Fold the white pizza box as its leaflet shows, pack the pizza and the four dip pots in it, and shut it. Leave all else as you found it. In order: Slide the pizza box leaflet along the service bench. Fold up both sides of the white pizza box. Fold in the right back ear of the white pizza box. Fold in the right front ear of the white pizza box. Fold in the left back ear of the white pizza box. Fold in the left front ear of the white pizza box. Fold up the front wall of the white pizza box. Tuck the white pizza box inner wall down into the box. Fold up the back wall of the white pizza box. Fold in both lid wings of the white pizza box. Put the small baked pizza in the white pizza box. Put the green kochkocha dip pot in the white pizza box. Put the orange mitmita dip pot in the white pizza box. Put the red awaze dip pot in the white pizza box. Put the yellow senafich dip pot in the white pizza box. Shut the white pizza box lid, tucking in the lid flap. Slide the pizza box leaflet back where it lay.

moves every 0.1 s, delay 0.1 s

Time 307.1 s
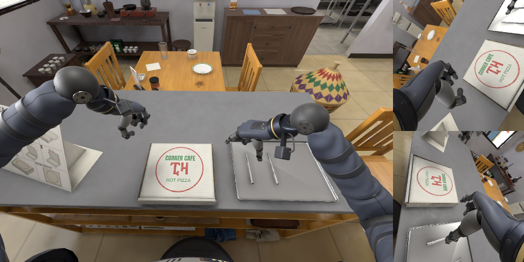C551 R539612320500600500417500556071t515488623i515606623m506544574r490540566l479539559e611605263 L450598328491598482454480413014t518474606i517432607m506457575r490460566l478461560e379575278

L446492512496495502500
L447493512496495502500
L448492512496495502500
R500500500 L447492512496495502500
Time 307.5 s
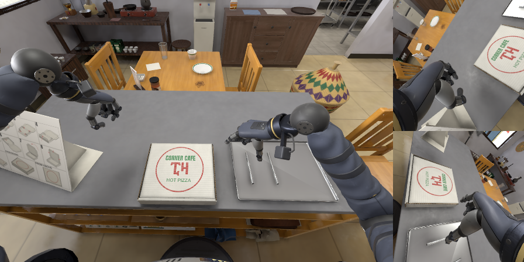C551 R540612320500600500417500556071t515488623i515606623m506544574r490540566l479539559e611605263 L426594333490596475462473411014t518474606i517432607m506457575r490460566l478461560e372568268

L446492512496495502500
L446492512496495502500
L447492512496495502500
L448493511496495503500
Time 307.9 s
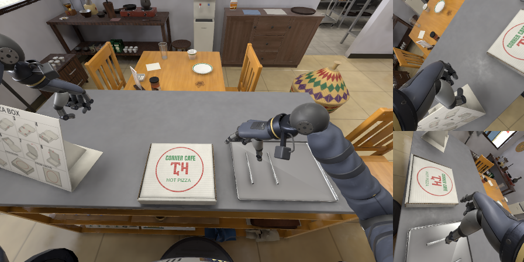C551 R539612320500600500417500556071t515488623i515606623m506544574r490540566l479539559e611605263 L402591338491594468470467411014t518474606i517432607m506457575r490460566l478461560e369564264

L447492511496495503500
L451493511497496502500
L470496507498498502500
hold
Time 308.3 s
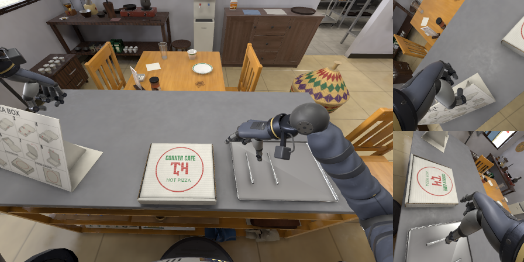C551 R539612320500600500417500556071t515488623i515606623m506544574r490540566l479539559e611605263 L380587343491592463477461411014t518474606i517432607m506457575r490460566l478461560e370563267

L501500500500500501500
hold
hold
hold
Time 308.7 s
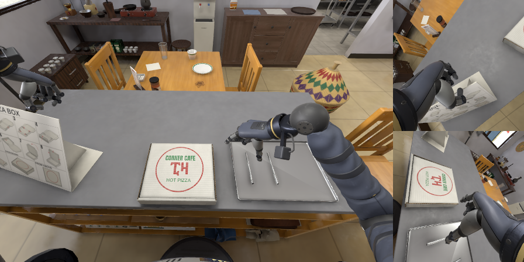C551 R539612320500600500417500556071t515488623i515606623m506544574r490540566l479539559e611605263 L379587343490592462477461411014t518474606i517432607m506457575r490460566l478461560e370562268

hold
hold
hold
hold
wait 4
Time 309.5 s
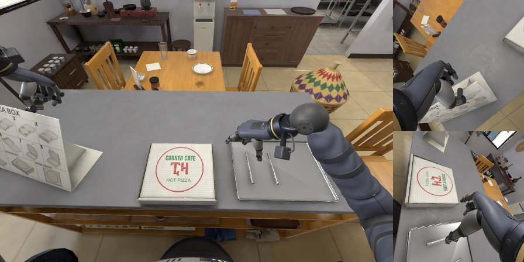C551 R539612320500600500417500556071t515488623i515606623m506544574r490540566l479539559e611605263 L380587343490592462477461411014t518474606i517432607m506457575r490460566l478461560e370562267

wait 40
L499507495t500495500i500505500
L498514490
L498516488500501500500
L498516488i501505500
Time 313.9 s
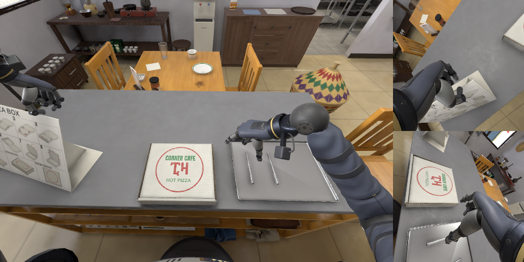C551 R539612320500600500417500556071t515488623i515606623m506544574r490540566l479539559e611605263 L379591340490592462477461411008t518470606i518436608m506457575r490460566l478461560e369563264

L499516488i501505500
L499515489t500499500i501505500
L499509494t500497500i500505500
Lt500496500i500505500
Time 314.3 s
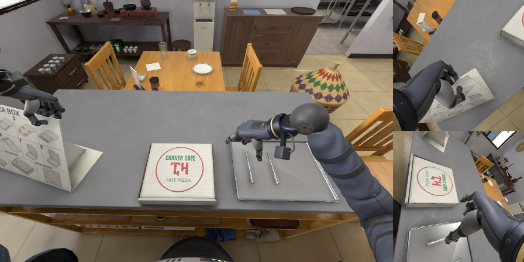C551 R539612320500600500417500556071t515488623i515606623m506544574r490540566l479539559e611605263 L379598336489592462476461411004t518468606i519441608m506457573r490460566l478461560e366562257

Li500505500
Lt500497500i500500499
Lt500497500i500499500
Lt500497500
Lt500497500
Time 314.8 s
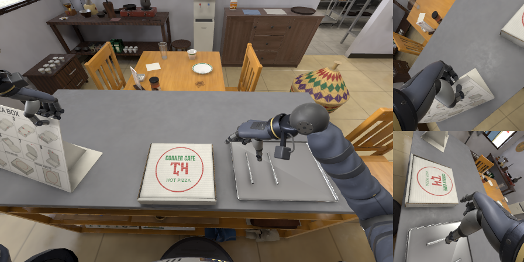C551 R539612320500600500417500556071t515488623i515606623m506544574r490540566l479539559e611605263 L378598336489592463476461411000t518463606i519443608m507457573r490460566l478461560e366561257

Lt500496500
Lt500496500
Lt500496500
Lt500498498i500504498m500500501r500500499l501500499
L501501499t500495496i501507496m500500498r500500497l501500497
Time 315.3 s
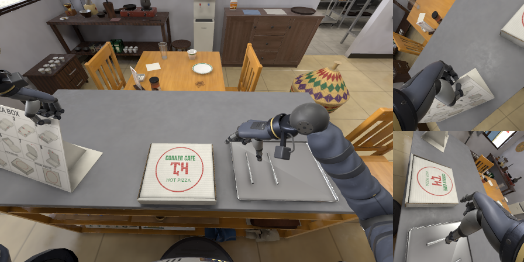C551 R539612320500600500417500556071t515488623i515606623m506544574r490540566l479539559e610605263 L378598336489592463476461411000t518459607i519443608m506457573r490460566l478461560e366561257

L509502499t501493494i502509495m500500497
L519501499m500500497r500500497l501500497
L525500499t502491495i502508496m500500497r500500497l501500497
L524500500500501500500i501508496m500500497
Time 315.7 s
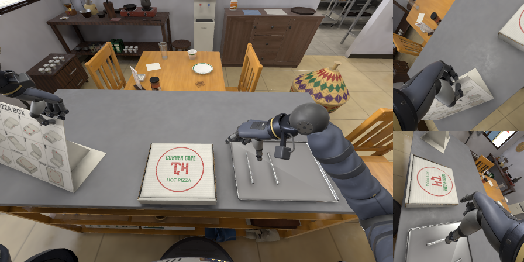C551 R540612320500600500417500556071t515488623i515606623m506544574r490540566l479539559e611605263 L384598335489592462476461411000t517460606i519445607m507457570r490460563l479461557e366562257

L515500501m500500497r500500497l500500498e500498501
Lm500500497r500500497l500500498e500498501
hold
Lm500500497r500499497l500499498
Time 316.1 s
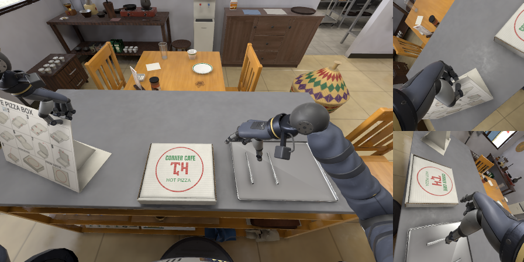C551 R539612320500600500417500556071t515488623i515606623m506544574r490540566l479539559e611605263 L389598335489592462476461411000t517460606i519445608m507457566r490460559l479461554e366562258

hold
Lt501493496i501506496
Lt501497499i501502499m500500501r500500501
Lt500501500i500499500r500501501l500501501
Lt500502500i500498500
Lt500504500i499497500
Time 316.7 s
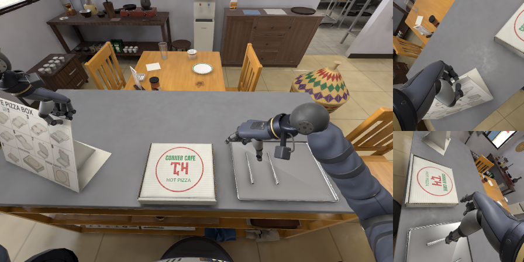C551 R539612320500600500417500556071t515488623i515606623m506544574r490540566l479539559e611605263 L389598335489592462476461411000t517460606i519445608m507457565r490460558l479461553e366562258

Lt500505501i499496500
Lt500511500i499489500m500500504r500500502l500500503
Lt499518501i498482500m500500506r500499505
Lt498519505i497477508m500500506l501501503
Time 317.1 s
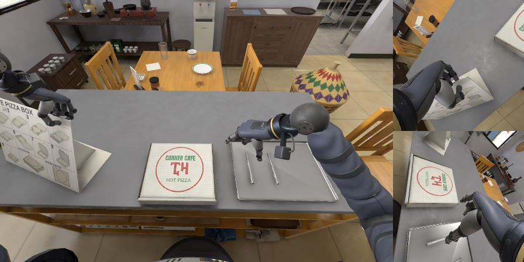C551 R539612320500600500417500556071t515488623i515606623m506544574r490540566l479539559e611605263 L389598335489592462476461411007t517468607i518437608m507457567r490460559l478461554e366562258

Lt498517513i497476518m500500505r500500503l501500502
Lt501518516r500500502
Lt500512512m499500503r500500502l500500502
Lt500508505i501500501m499499503
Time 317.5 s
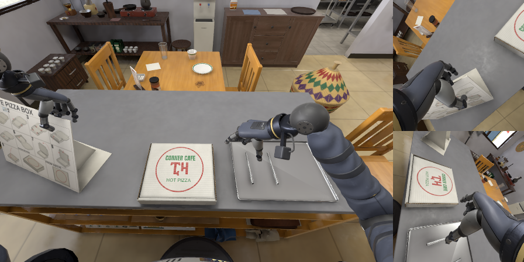C551 R539612320500600500417500556071t515488623i515606623m506544574r490540566l479539559e611605263 L389598335489592463476461411044t516492622i514409625m507457572r491460564l479461557e366562258

Lt500502501m499499503r499500502l500500502
Lt499501501m500499503
Lt500501500m500499503r500500501
L500499500t499501500
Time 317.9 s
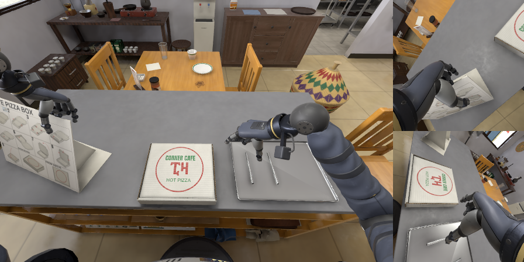C551 R539612320500600500417500556071t515488623i515606623m506544574r490540566l479539559e611605263 L389598335489592463476461411048t516497625i515410625m506457573r490460566l479461559e366562258

L502485508m500499503
L507469517
L522470517m500500499
L539481511m500501498
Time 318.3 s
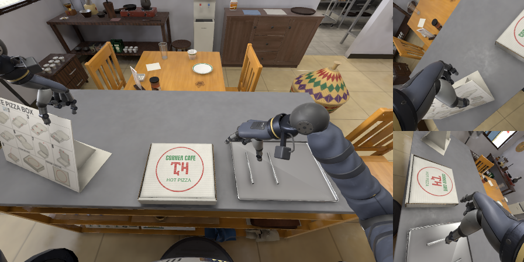C551 R540612320500600500417500556071t515488623i515606623m506544574r490540566l479539559e611605263 L392589340490592463476461411049t515497624i515410625m506456576r490460566l479461559e369563264

L547486506500500500500
L545487505
L529492503
L510498501
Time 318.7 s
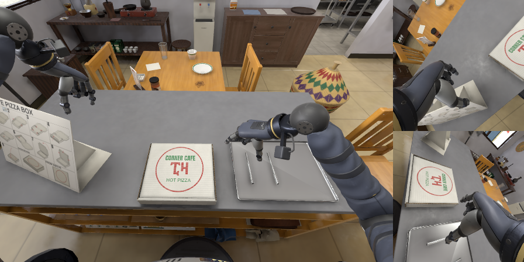C551 R539612320500600500417500556071t515488623i515606623m506544574r490540566l479539559e610605263 L410583343489592463475461411049t515497624i515410625m506457574r490460566l479461559e375565277

hold
hold
hold
hold
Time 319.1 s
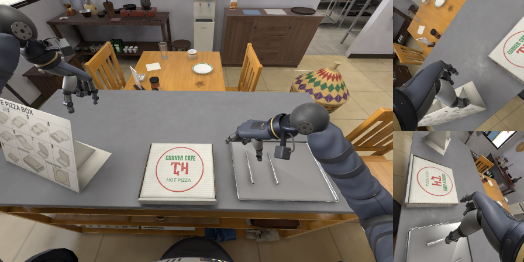C551 R540612320500600500417500556071t515488623i515606623m506544574r490540566l479539559e611605263 L411583343489592462476461411049t515497624i515410625m506457574r490460566l479461559e376565278

hold
hold
L500500500
hold
hold
